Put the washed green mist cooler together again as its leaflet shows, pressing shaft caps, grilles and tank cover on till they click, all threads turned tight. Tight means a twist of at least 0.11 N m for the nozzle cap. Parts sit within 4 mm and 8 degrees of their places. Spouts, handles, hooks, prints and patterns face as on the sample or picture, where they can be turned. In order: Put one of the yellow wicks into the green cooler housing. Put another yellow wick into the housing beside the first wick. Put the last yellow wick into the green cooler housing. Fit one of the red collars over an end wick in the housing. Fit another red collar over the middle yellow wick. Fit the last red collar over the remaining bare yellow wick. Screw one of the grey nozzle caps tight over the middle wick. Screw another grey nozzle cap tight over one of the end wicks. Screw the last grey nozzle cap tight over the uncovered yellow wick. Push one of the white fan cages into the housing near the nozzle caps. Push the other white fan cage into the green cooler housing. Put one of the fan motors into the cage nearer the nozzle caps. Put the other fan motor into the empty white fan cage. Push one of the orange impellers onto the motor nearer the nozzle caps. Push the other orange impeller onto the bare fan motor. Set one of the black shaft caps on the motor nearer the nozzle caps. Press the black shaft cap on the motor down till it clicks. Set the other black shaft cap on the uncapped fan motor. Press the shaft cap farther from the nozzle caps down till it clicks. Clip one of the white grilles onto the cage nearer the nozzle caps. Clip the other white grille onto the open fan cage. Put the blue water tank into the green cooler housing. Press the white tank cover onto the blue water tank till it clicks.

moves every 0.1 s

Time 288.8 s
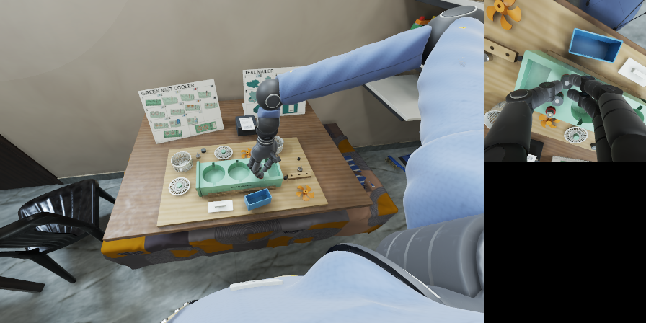C550 R520663375500600500418500443008t500484677i515515678m485514678e620537374 E482550

R499499500500453500500
R498498500500452500500
R498499499500452500500e498497500
R498498499500453500500
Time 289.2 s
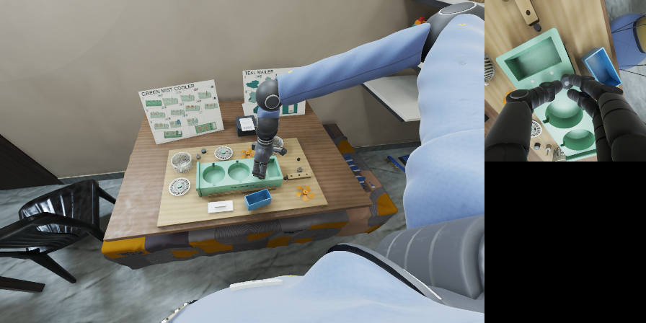C550 R520664376500600500476500403008t500484677i515515678m485514678e619535375 E482550

R498498498500453500500e502504499
R498499498500453500500
R498499498501452500500
R498498499501451500500e499497500
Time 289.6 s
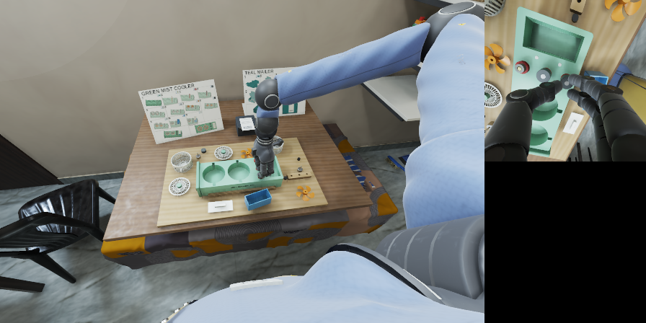C550 R519663375500600500546500411008t500484677i515515678m485514678e618535375 E482550

R498499498500451500500
R498499498500451500500e499496500
R498499497500451500500
R499498497500451500500
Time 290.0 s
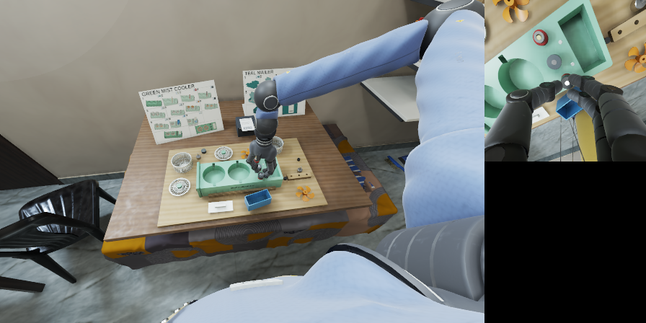C550 R519664375500600500594500465008t500484677i515515678m485514678e617533376 E482550

R500499497500452500500e502497498
R500499498500468500500
R499498499500487500500
hold
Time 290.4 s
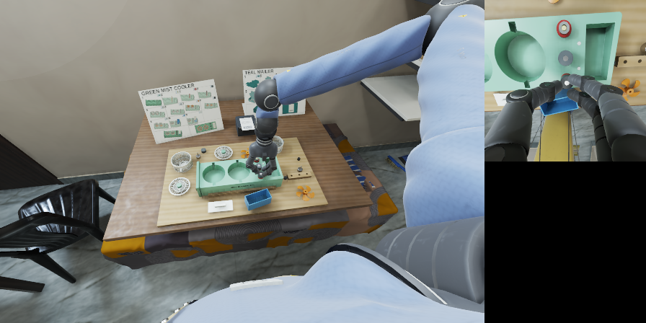C550 R519663375500600500600500503008t500484677i515515678m485514678e616531375 E482550

hold
R499504499500502500500
R499507499500504500500
R500505499500513500500
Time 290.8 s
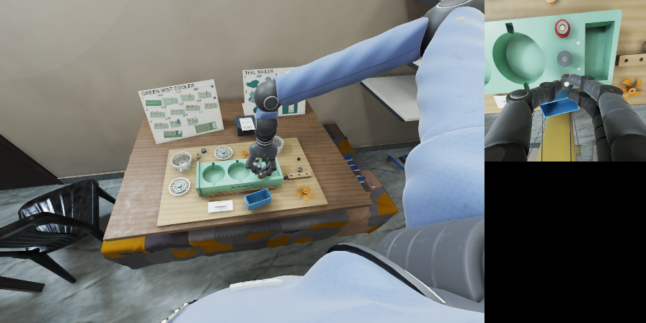C549 R519664375500600500600500498007t500484677i515514677m485514677e616532376 E482550

R499504499500523500500
R499503499500535500500i500502501e502506500
R499503499501544500500
R499503499501548500500
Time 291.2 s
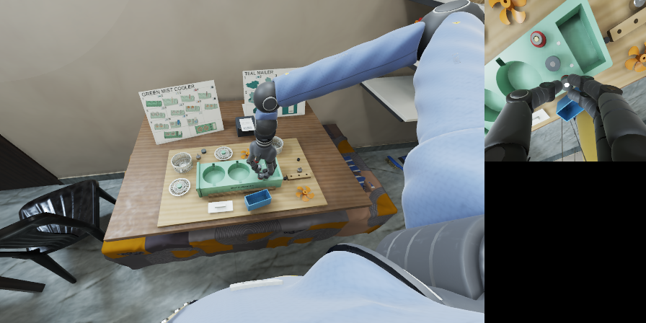C549 R519665376501600500584499446008t500484677i515513677m485515677e616534376 E482550

R500504498500549501500i500503501m500500501e506510497
R500503498500549501500i500503502m500500502e506508497
R499503498501549501500i500504502
R499503499501549500500i500504502m500500502e507511498
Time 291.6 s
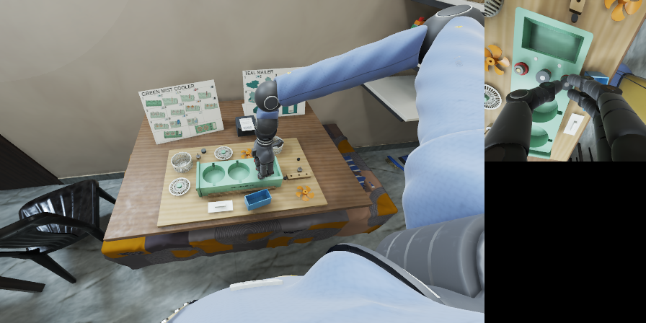C549 R520665376500600500528500404008t500484677i515513678m485515678e618536376 E482550

R500504498500549500500i500504502e505508498
R499504499501549500500i500504502e504508499
R499504499501549500500i500501500e506510498
R500504499501549500500i500498499e505509498
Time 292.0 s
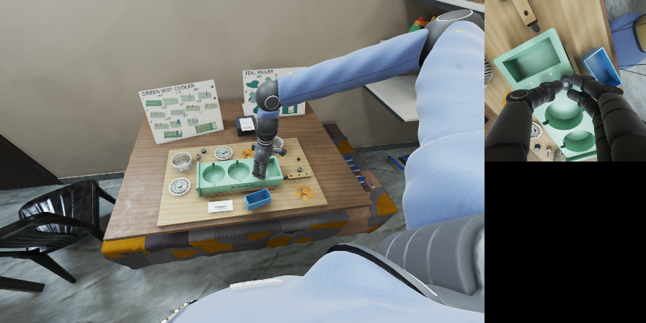C549 R520664376500600499458499409009t500484677i515516679m485514677e619538375 E482550

R500504499501549500500m500501502e505509498
R500504499501550500500e502507499
R500504499501549499500e502507500
R500504499500549499500m500501502e501507500
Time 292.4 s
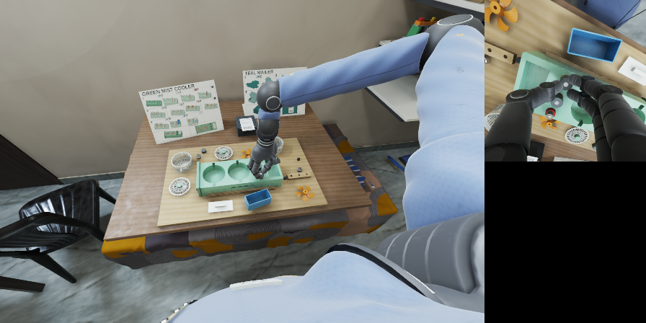C549 R520665375499600500408499460008t500484677i515515678m485514678e621540375 E482550

R501504499500549499500
R501504499501549499500m500502502
R501504498501549499500e501507500
R501505498500550499500m500502502e501507500
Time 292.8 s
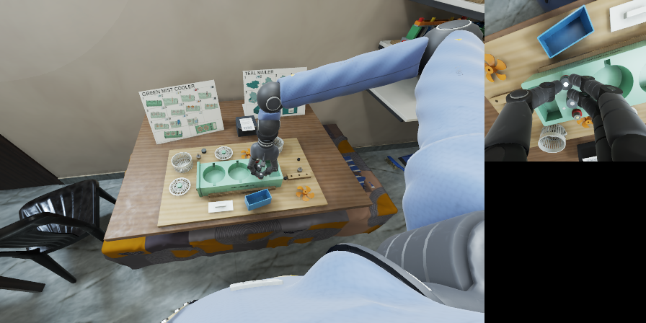C549 R520665375499600501405499531008t500484677i515515678m485514678e622543374 E482550

R500505498499549499500e502508500
R501505498499550499500e500508500
R501505498500547499500e501508500
R502505498500529499500m500502503e500506500
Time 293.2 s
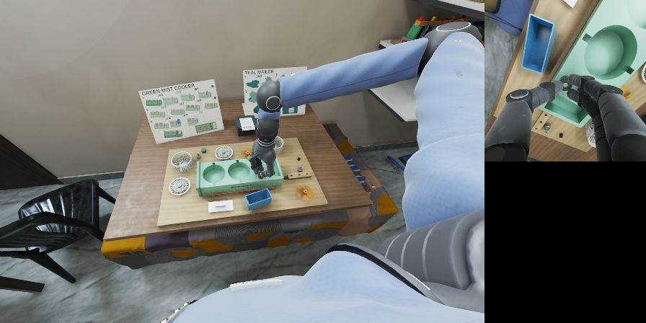C549 R520664375499600501445498583008t500484677i515515678m485514678e622543374 E482550

R502505498499511499500
R502505498
hold
R502504497t500496500i500504500m500507502
R502501498t500489500i500511500m500516502
